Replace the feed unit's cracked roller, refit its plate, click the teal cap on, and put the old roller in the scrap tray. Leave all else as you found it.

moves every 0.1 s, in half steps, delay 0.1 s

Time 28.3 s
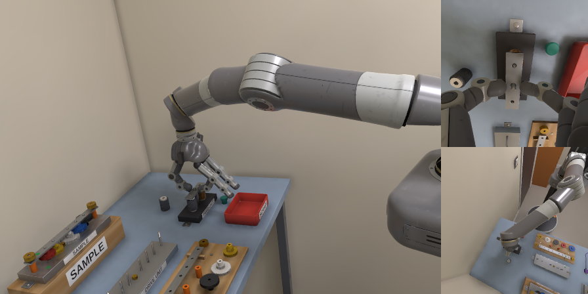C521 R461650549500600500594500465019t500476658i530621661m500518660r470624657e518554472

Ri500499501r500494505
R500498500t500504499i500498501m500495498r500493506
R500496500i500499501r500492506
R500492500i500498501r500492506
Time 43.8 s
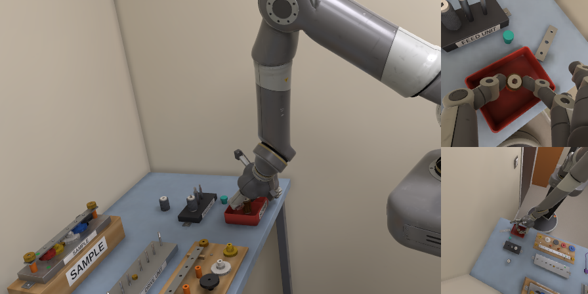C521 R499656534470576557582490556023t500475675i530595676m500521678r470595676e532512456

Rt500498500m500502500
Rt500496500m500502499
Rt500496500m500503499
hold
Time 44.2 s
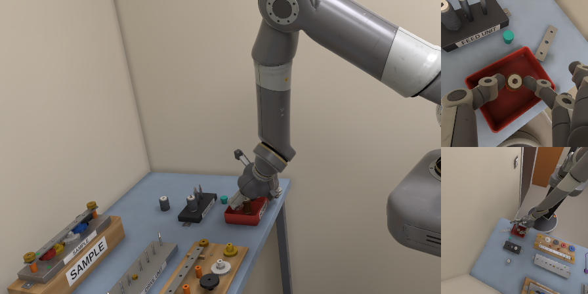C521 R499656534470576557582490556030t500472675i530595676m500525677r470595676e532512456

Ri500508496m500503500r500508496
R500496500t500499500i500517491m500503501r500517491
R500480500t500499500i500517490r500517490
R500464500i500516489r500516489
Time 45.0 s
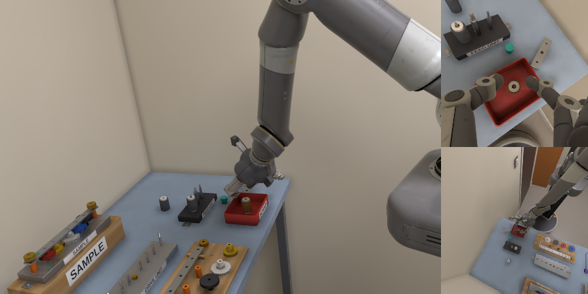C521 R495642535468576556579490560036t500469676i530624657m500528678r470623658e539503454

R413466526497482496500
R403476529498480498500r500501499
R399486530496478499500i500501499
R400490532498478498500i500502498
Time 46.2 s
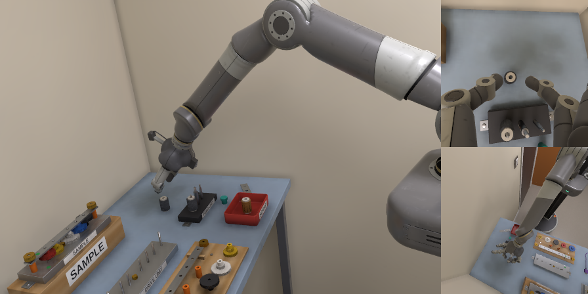C521 R436642553453582534546490588036t500469676i530623659m500528678r470624657e535526482

R490518500e500520516
Re501506508
R500500500
R502502500500500500500
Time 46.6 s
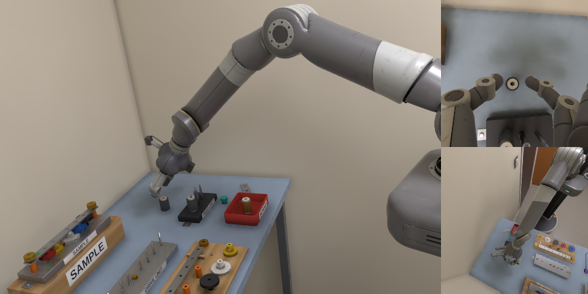C521 R434645553451581532543491590036t500469676i530623659m500528678r470624657e535531486

R502504500m500501500
R502518500
R502532500
R502540500
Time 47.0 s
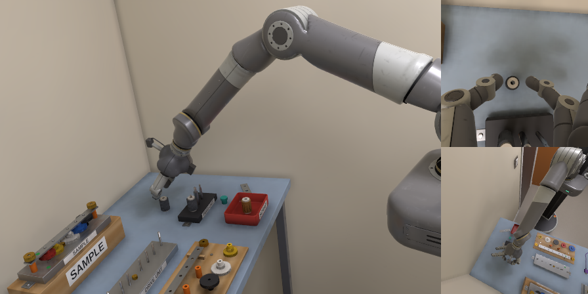C521 R435649553452582532543491590037t500469676i530623659m500529678r470624657e534534487

R500538500
R502530500
R500520500
R502510500
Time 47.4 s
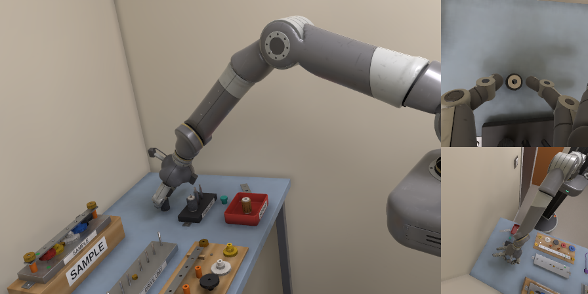C521 R435655553452581532543491590037t500469676i530623659m500529678r470624657e533537488

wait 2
R500500500
hold
Rt500504500i500502498m500495500
hold
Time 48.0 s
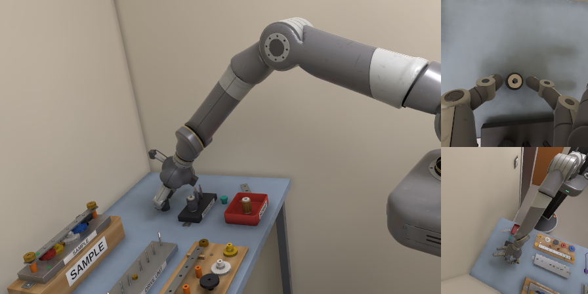C521 R435657553452582532543491590036t500469676i530623659m500528678r470624657e532538488

Rt500504500m500495500
Rt500504500m500495500
Rt500504500m500495500
Rt500501500m500499500
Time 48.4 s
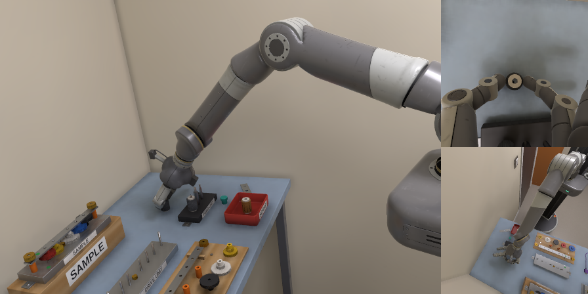C521 R435656553452581532543491590026t500474676i530622660m500523678r470624657e532538488

Rt500505499i500501499m500491497r500498502
Rt500511496i500498502m500481492r500493506
Rt500517494i500494505m500474489r500493506
Ri500492506r500492506
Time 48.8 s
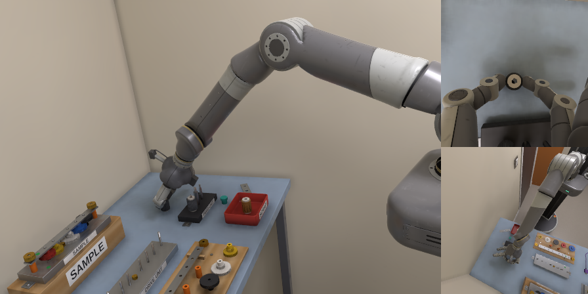C521 R435657553452582532543491590023t500475675i530619662m500521677r470619662e532538488

R500498500t500517494i500492506r500492506
R500496500i500494504m500475490r500492506
R500488500500502500500i500498501r500492505
R500476500500508500500r500492505
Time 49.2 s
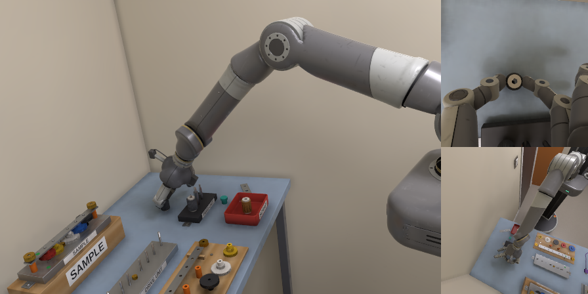C521 R435655553452581532544491589022t500475675i530606672m500521677r470610668e532537488

R502464498500516500500i500503498r500492505
R506458497500526498500r500492505
R512454498502534498500i500504497r500493504
R516456500502536500500
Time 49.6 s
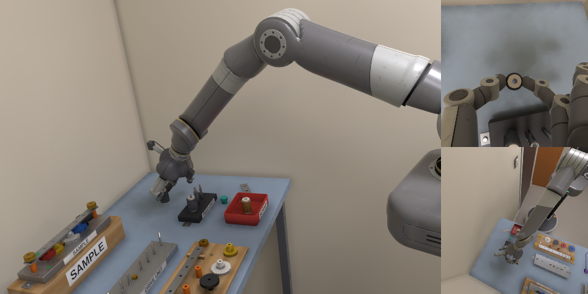C521 R437647553459582540559491580022t500475675i530605672m500521677r470600674e527532475

R522458501502536500500
R529464502500536498500
R531468501500536498500
R535472503502536500500
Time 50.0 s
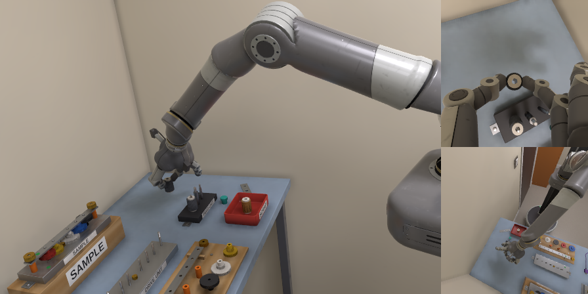C521 R442640554469582548576491564022t500475675i530602674m500521677r470598675e523529464

R539476502502536500500
R541480502502536498500
R541486504500538498500e486512462
R541490504500538498500
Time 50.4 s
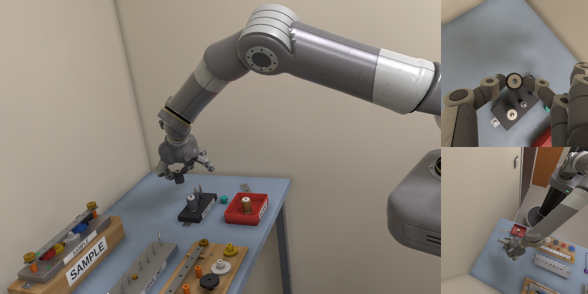C521 R450635554483582555590491542022t500475675i530602674m500521677r470598675e520529452

R545494503502536498500
R545498503502534498500
R539504502500534498500
R531512503500530498500
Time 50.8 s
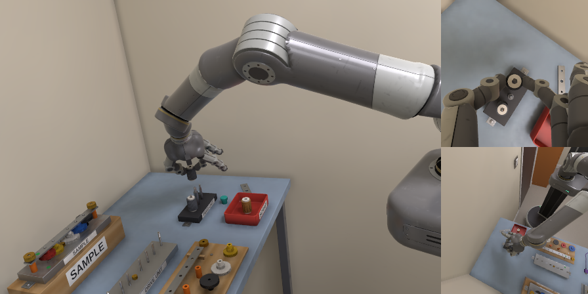C521 R460633555499582558598490516022t500475675i530602674m500521677r470598675e517532446

R519514503502520500500
hold
R502500500
hold
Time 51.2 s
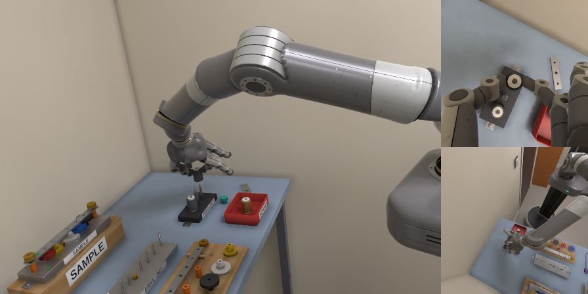C521 R464635555506581558599490504022t500475675i530602674m500521677r470598675e515537444

hold
hold
R500510500502502502500
R500518500505504505500
R500524500
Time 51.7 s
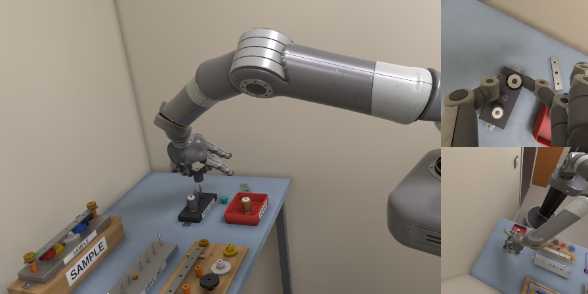C521 R464637555506581559600491502022t500475675i530602674m500521677r470598675e514538444

R500522498502502502500
R500524498
R500526498
R500526500
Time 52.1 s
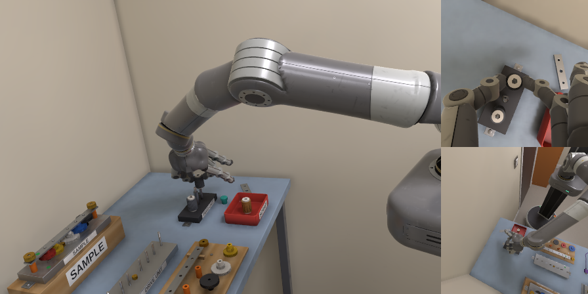C521 R464642555506580560600492501022t500475675i530602674m500521677r470598675e513542443

R500526500
R500530500
R500532500
R502528500
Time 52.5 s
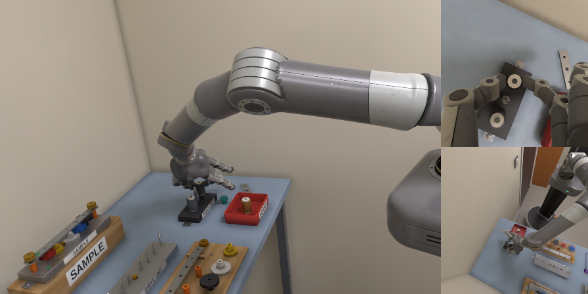C521 R463649555506580560600492501022t500475675i530602674m500521677r470598675e512547444

R502520500
hold
R500502500
hold
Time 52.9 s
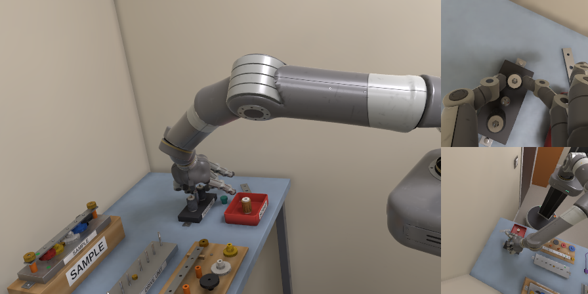C521 R464652555505580560600492501022t500476675i530602674m500521677r470598675e511548444

hold
Rt500512495i500505497m500481493r500499500
Rt500504499i500502499m500493498
Rt500499500i500501500m500501500r500501500
Rt500498500i500499501m500502500r500501500
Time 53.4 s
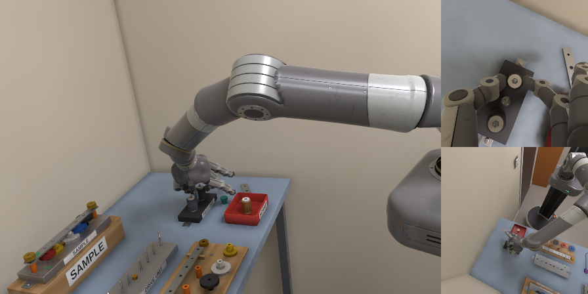C521 R464652555505580560600492501024t500475675i530603673m500522678r470597675e511548444

Rt500497500m500503500
Rt500496500m500503500
Rt500494500i500509494m500506500r500512492
Rt500496500i500512492r500519488
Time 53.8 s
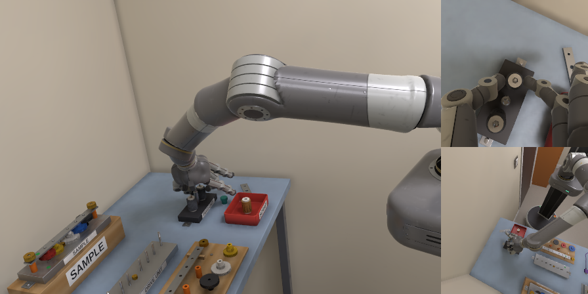C521 R464652555505580560600492501031t500471675i530600675m500526678r470599675e511548444

Ri500518487r500520487
Ri500513491r500514490
R500496502r500507494
R500482502i500505496r500504496
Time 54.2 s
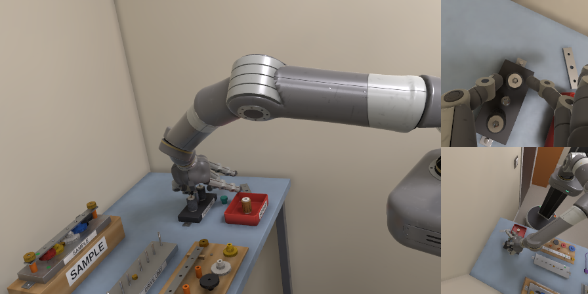C521 R464652555505580560600492501038t500468675i530614666m500530678r470620661e511548444

R500468500i500507494r500503497
R502462498i500507494
R502466500
R500480500
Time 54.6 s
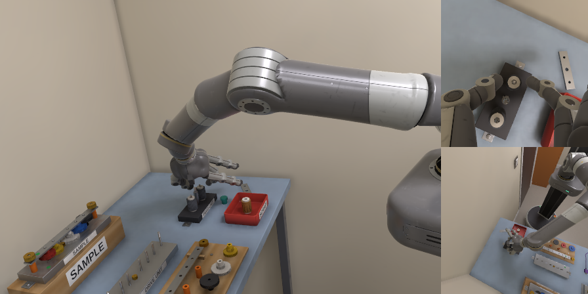C521 R464645555505580560600493501039t500468675i530623658m500530678r470624657e512544443

hold
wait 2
Rt500499500
Rt500491504m500509503
Rt500471507m500528506
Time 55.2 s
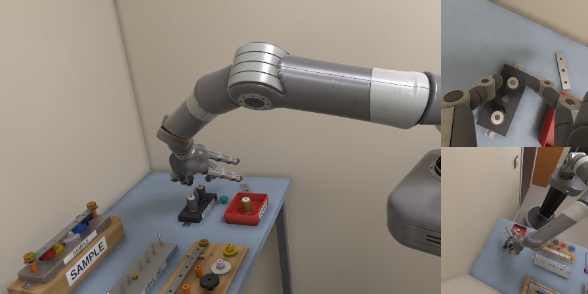C521 R464644555505580560600492501039t500468676i530624657m500530678r470624657e512543443

Rt500453504m500547503
Rt500450497m500549496
Rm500533494
Rt500480494
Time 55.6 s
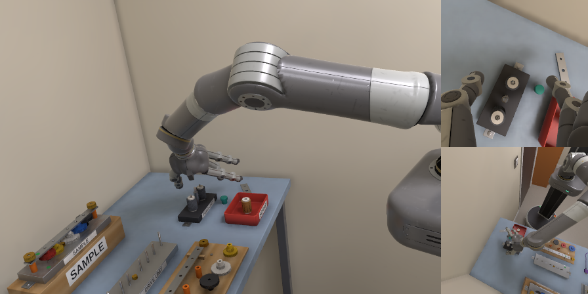C521 R464644555505580560600492501137t500421680i530624657m500581681r470624657e512543443

hold
hold
R502490502496498501500t500502499m500497500
R507478503492498501500t500511500m500489500
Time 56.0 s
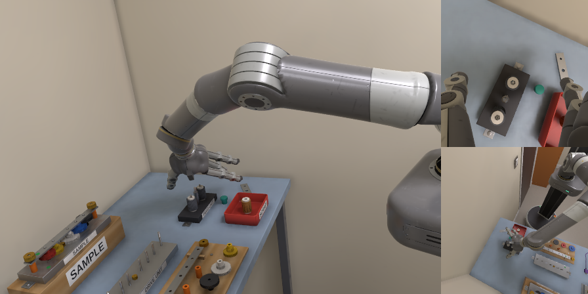C521 R464644555505580560600492501153t500409676i530624657m500590678r470624657e513542443

R520470509486498502500m500489500
R533470515484498500500t500510499m500490499
R548476521480496499500t500508499m500490499
R556486524476496500500t500507499m500489499
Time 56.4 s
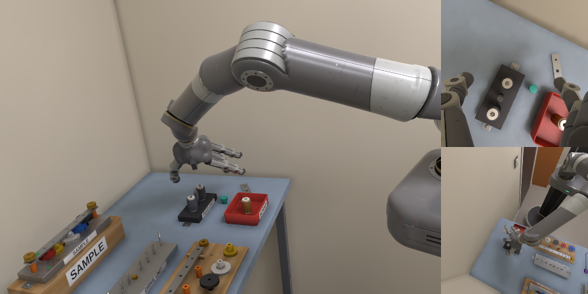C521 R469638557504586552600493504132t500421676i530624657m500576678r470624657e518531452

R563494527474496502500t500506500m500488500
R565504526474496502500t500507500m500488500
R563512527476496500500t500507500m500487500e547474580
R561520525476496500500t500508500m500488500e545486578
